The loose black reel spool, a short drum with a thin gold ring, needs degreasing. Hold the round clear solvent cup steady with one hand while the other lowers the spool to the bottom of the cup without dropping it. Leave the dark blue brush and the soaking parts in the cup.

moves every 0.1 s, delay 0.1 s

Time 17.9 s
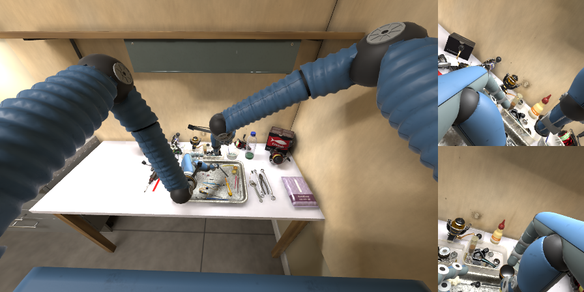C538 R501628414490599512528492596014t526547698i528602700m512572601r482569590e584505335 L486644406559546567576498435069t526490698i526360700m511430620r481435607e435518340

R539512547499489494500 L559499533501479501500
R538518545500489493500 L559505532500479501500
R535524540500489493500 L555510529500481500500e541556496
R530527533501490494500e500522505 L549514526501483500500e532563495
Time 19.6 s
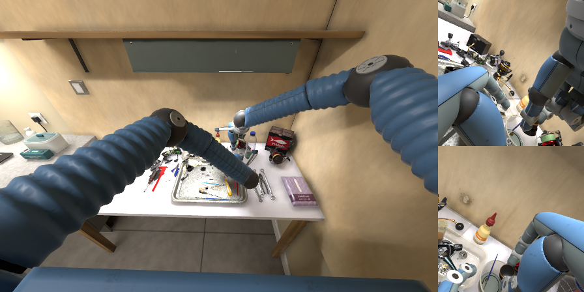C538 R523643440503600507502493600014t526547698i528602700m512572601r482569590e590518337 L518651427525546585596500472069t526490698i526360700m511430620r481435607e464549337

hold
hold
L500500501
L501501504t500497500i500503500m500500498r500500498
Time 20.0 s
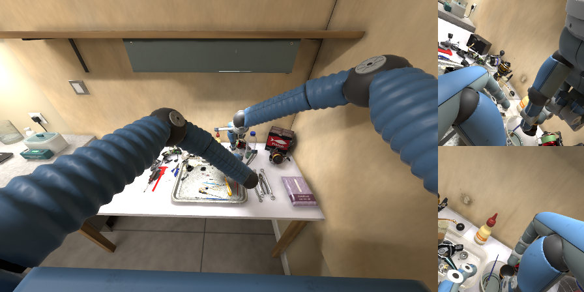C538 R522643440503600507502493600014t526547698i528602700m512572601r482569590e589518337 L518651427525546585596500472069t526490698i526360700m511430620r481435607e464549337

L503504510500499500500t501500500i500499500m499500500r500500499
L504505513t500496500i500503500m500500498r500500498e502523497
L504506513t500501500i500499500m500500501r500500501e500525497
L501505511t500497500i500503500e497524498
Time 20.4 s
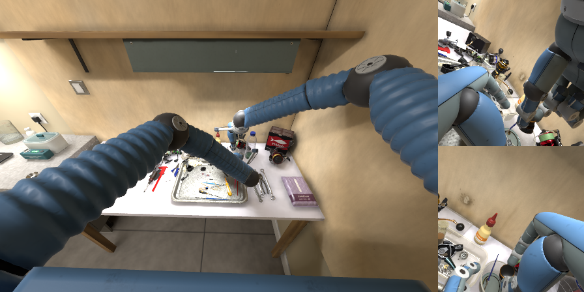C538 R522643440503600507502493600014t526547698i528602700m512572601r482569590e589518337 L520653431524546585596500473066t526488698i526362700m511430619r481435605e466552336

L500503508m500501500r500500501e498518498
L499501505t500496500i500504500m500500495r500499496e499515499
Rt502511497i501491498 Lt500499500i500501500m500501500r501500500
L499499499t500496500i500504500m500500498r500500498
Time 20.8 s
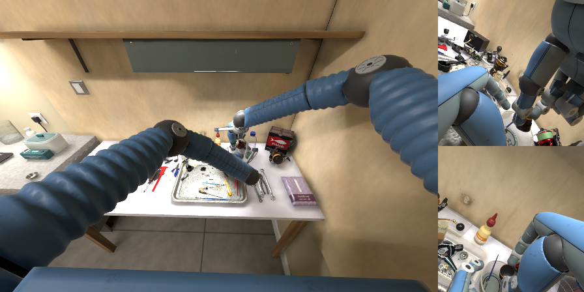C538 R522643440503600507502493600014t526547698i528602700m512572601r482569590e589518337 L520655434523546585596500473062t526485698i526365700m511430617r481435604e465557336

Lt500501500i500499500m500500503r500501503
Lt500497500i500503500
Lt500490500i500510500r500500502
Lt500497500i500503500m500500499r500500499
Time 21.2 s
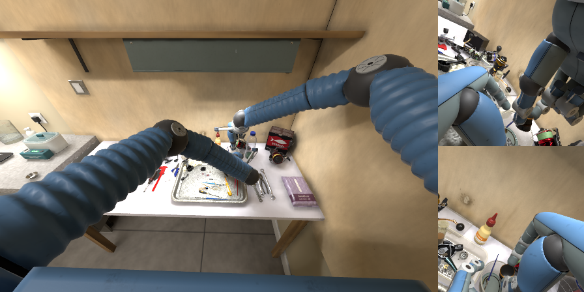C538 R522643440503600507502493600013t526548698i528602700m512572601r482569590e589518337 L520655434524546585596500473059t527484698i526367700m511430619r482436607e464557336

Lt500498500i500503500m500500495r500500495
Lm500501495
Lt500496500i501505500m500500495r500500495
Lm500500495r500500495
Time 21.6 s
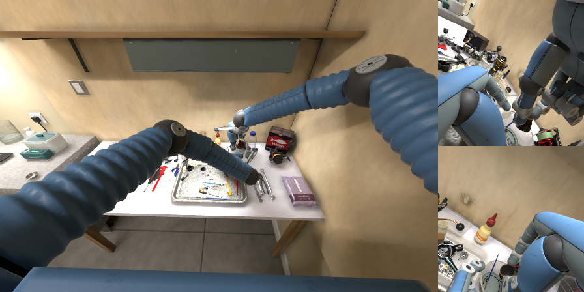C538 R522643440503600507502493600013t526548698i528602700m512572601r482569590e589518337 L520655434524546585596500473056t527482698i526368700m511431615r482436602e464557336

Lm500500495
Lt500496500m500500495r500499496
Lm500499497r500498498
Lm500499498r500498498
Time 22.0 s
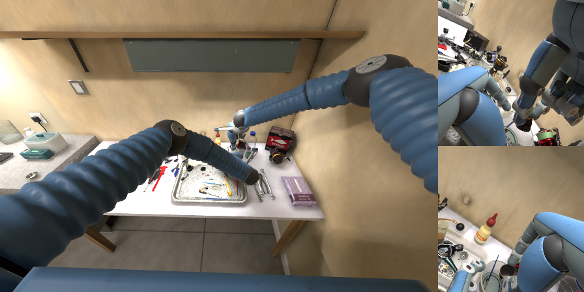C538 R522643440503600507502493600013t526548698i528602700m512572601r482569590e589518337 L520655434524546585596500473056t527481698i527369700m511430608r482435597e464557336

hold
hold
hold
hold
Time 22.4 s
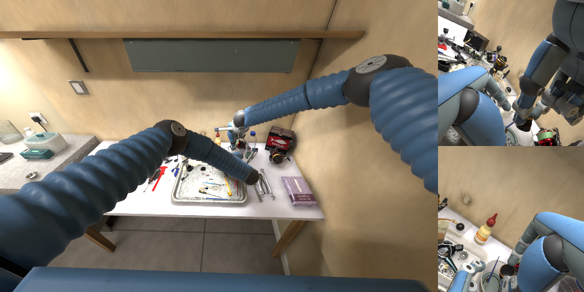C538 R522643440503600507502493600013t526548698i528602700m512572601r482569590e589518337 L520655434524546585596500473056t527481698i527369700m511429607r482433595e464557336

hold
hold
hold
hold
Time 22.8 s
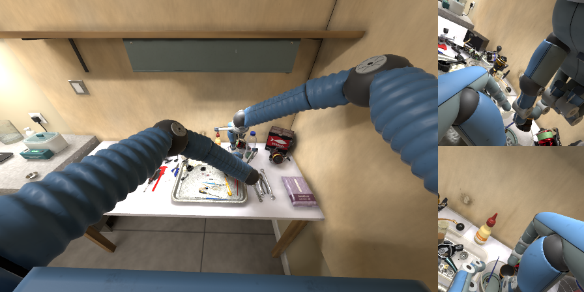C538 R522643440503600507502493600013t526548698i528602700m512572601r482569590e589518337 L520655434524546585596500473056t527481698i527369700m511429607r482433595e464557336

hold
hold
hold
hold
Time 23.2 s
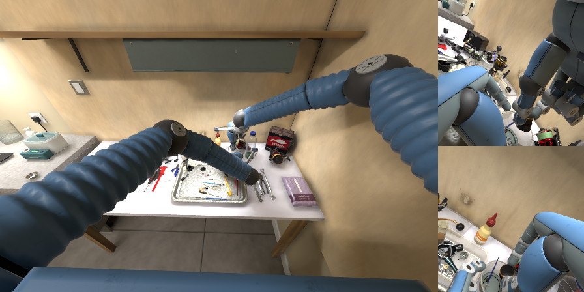C538 R522643440503600507502493600013t526548698i528602700m512572601r482569590e589518337 L520655434524546585596500473056t527481698i527369700m511429607r482433595e464557336

hold
hold
hold
hold
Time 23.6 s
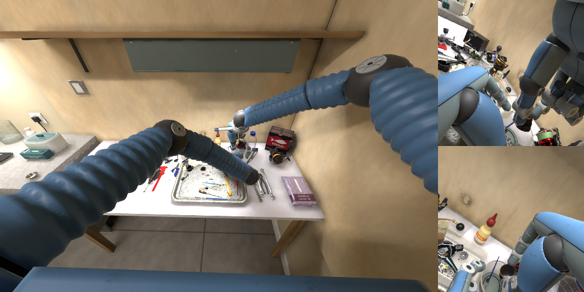C538 R522643440503600507502493600013t526548698i528602700m512572601r482569590e589518337 L520655434524546585596500473056t527481698i527369700m511429607r482433595e464557336

hold
hold
hold
hold
